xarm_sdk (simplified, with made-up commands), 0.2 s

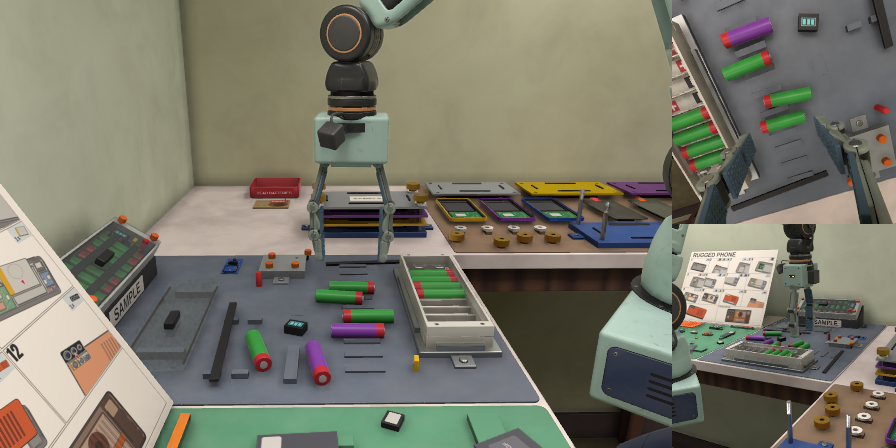R 428 163 895, 0 0 -100, 80 60 0, 75. Base. Camera -9 705 1146, 62 -72 -30, -76 -65 0
arm.set_servo_cartesian([428.4, 162.6, 895.1, -179.9, 0.2, 126.6])
arm.set_gripper_position(461)
base.move(0.0, 0.0, 0.0)

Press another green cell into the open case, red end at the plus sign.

arm.set_servo_cartesian([427.1, 161.4, 874.6, -179.8, 0.2, 128.0])
base.move(-0.1, 0.1, 0.0)
